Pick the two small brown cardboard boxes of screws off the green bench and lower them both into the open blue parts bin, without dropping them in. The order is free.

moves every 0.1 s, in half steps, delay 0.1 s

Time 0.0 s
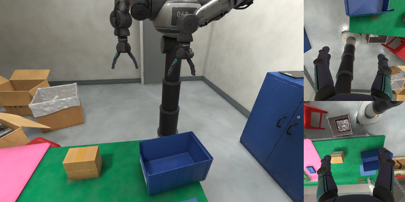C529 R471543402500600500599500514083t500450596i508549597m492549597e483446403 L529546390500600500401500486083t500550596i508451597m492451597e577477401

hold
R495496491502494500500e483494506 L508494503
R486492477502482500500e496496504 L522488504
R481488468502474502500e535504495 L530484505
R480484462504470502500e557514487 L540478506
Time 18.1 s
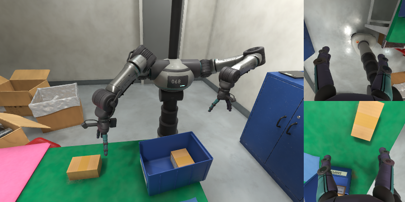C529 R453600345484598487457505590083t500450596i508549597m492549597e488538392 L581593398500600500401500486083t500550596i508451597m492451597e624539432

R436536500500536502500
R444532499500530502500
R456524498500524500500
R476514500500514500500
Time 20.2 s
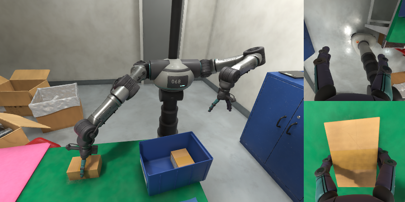C529 R435626344480598492485505599073t500455596i508539597m492539597e474561388 L581593398500600500401500486083t500550596i508451597m492451597e624539432

Ri500496500m500496500
Ri500496500m500496500
Ri500501500m500499500
Rt500511502i500494501m500495501
Rt500521502i500486501m500486501
Rt500530499i500478500m500478500
Ri500477499m500478499
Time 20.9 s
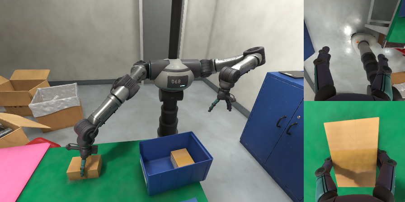C529 R435626344480598492485505599066t500461597i508538597m492538597e474561388 L581593398500600500401500486083t500550596i508451597m492451597e624539432

R500498500t500526497i500477498m500477498
R500488502
R500474502
R500458500
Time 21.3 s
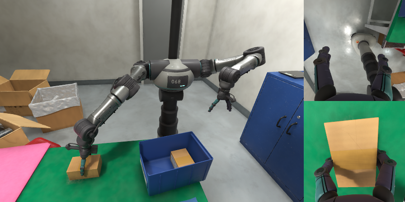C529 R435624344480598492485505599064t500462597i508537597m492537597e475560388 L581593398500600500401500486083t500550596i508451597m492451597e624539432

R500450500
R502462500
R502480500
hold
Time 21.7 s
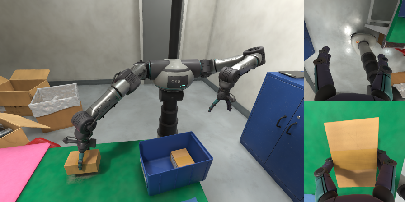C529 R435617344480598492485505599064t500462596i508537597m492537597e476555388 L581593398500600500401500486083t500550596i508451597m492451597e624539432

hold
R504466500
R510436501500498500500
R528420501500496500500
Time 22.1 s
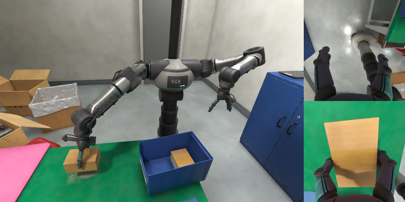C529 R436611344480598492484505599064t500462596i508538597m492538597e477551388 L581593398500600500401500486083t500550596i508451597m492451597e624539432

R546416500500494500500
R566424500e549442515
R580438500500496500500
R591452499500496500500
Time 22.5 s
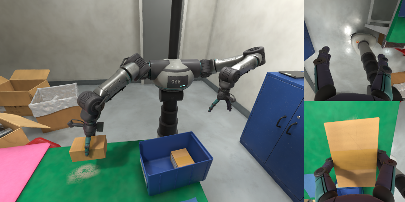C529 R450596343480598491481505598064t500462596i508538597m492538597e488539392 L581593398500600500401500486083t500550596i508451597m492451597e624539432

R595464497500496500500
R597474497500494500500
R599480499
R600486500500496500500
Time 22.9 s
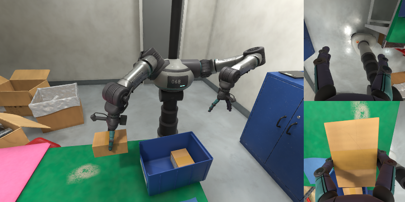C529 R471590343480598491477505597064t500462596i508538597m492538597e503536396 L581593398500600500401500486083t500550596i508451597m492451597e624539432

R601490498500494500500
R599492497e540502518
R599496497500496498500e525494516
R595496497498496498500e511490511
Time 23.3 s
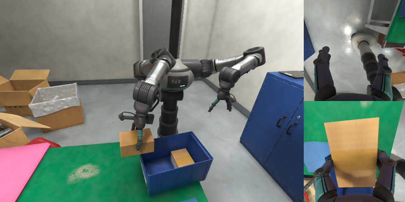C529 R493590342481598490474505596064t500462596i508538597m492538597e512536400 L581593398500600500401500486083t500550596i508451597m492451597e624539432

R587494498498496500500e505492507
R570494499500496500500e504500502
R552496501e504504498
R528496501e502504500
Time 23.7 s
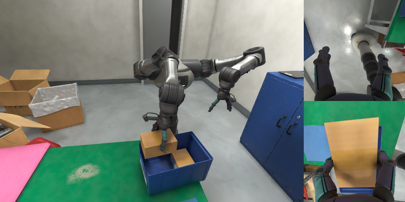C529 R509590342481598489472505596064t500462596i508538597m492538597e513536401 L581593398500600500401500486083t500550596i508451597m492451597e624539432

hold
hold
hold
R500530502
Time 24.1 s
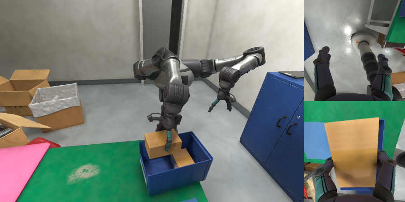C529 R510589342481598489471505596064t500462596i508538597m492538597e513536401 L581593398500600500401500486083t500550596i508451597m492451597e624539432

R500566502
R500586500e502536484
R498592500e496542480
R500586502
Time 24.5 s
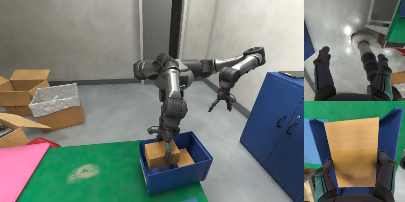C529 R510605341481598489472505596064t500462596i508538597m492538597e514542398 L581593398500600500401500486083t500550596i508451597m492451597e624539432

R500574502
R500560502
R500546502
R500530500
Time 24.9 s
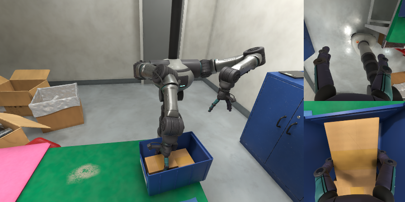C529 R510622342481598489471505596064t500462596i508538597m492538597e513553395 L581593398500600500401500486083t500550596i508451597m492451597e624539432

R502518500
R500508502
hold
hold
hold
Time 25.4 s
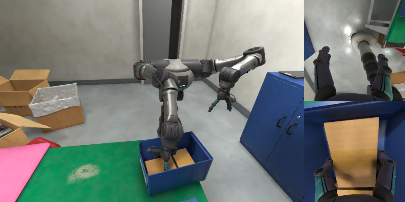C529 R510625342481598489471505596064t500462596i508537597m492537597e513556394 L581593398500600500401500486083t500550596i508451597m492451597e624539432

R500502500t500513501i500488501m500489501
Rt500501500i500500501m500500501
Rt500499500i500501500m500501500
hold
Rt500500501i500500499m500500499
Rt500500501i500501500m500501500
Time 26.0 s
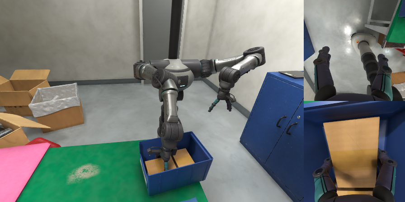C529 R510626342481598489472505596070t500459596i508540597m492540596e513556394 L581593398500600500401500486083t500550596i508451597m492451597e624539432

Rt500496500i500505500m500505500
Rt500495500
Ri500503500m500503500
Rt500498500
R500484500t500501500
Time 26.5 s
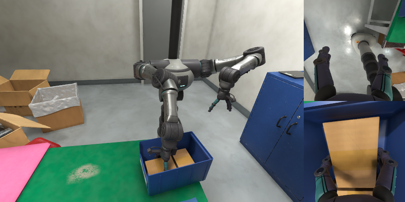C529 R510626342481598489472505596079t500454596i508544597m492544597e513556394 L581593398500600500401500486083t500550596i508451597m492451597e624539432

R500456500
R500432502t500498500i500503500m500503500
R500414502t500495500i500505500m500505500
R500406502
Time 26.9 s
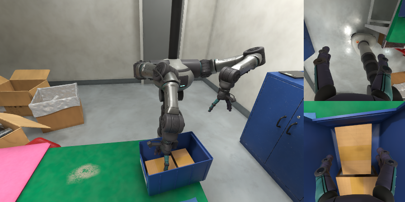C529 R510612342481598489471505596083t500452596i508547597m492547597e514547397 L581593398500600500401500486083t500550596i508451597m492451597e624539432

R500404502e494446518
R497408514e494440524
R493414533e496428538
R489424549e497424550
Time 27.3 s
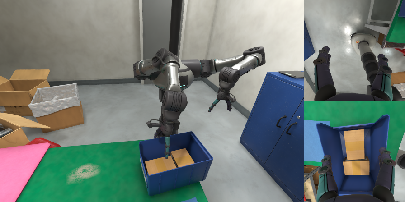C529 R509592345482598489472505596083t500450596i508549597m492549597e513533403 L581593398500600500401500486083t500550596i508451597m492451597e624539432

R486440559e497430556
R486456559e497442554
R489470549e496458544
R493482531
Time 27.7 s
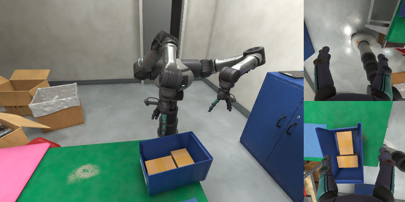C529 R506582357481598489471505596083t500450596i508549597m492549597e512520414 L581593398500600500401500486083t500550596i508451597m492451597e624539432

R497492514
hold
hold
hold
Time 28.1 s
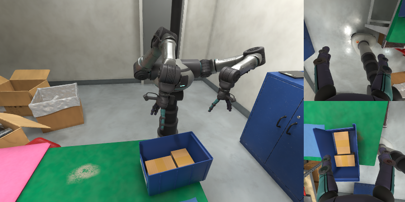C529 R506581359481598489471505596083t500450596i508549597m492549597e512519415 L581593398500600500401500486083t500550596i508451597m492451597e624539432

hold
hold
hold
hold
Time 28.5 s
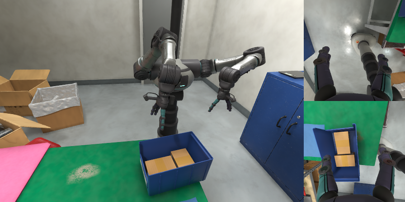C529 R506581359481598489472505596083t500450596i508549597m492549597e512519415 L581593398500600500401500486083t500550596i508451597m492451597e624539432

hold
hold
hold
hold
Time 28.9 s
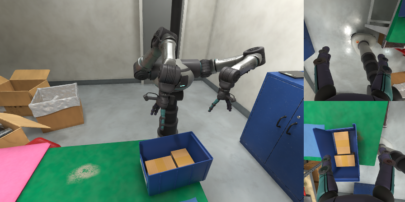C529 R506581359481598489472505596083t500450596i508549597m492549597e512519415 L581593398500600500401500486083t500550596i508451597m492451597e624539432

done
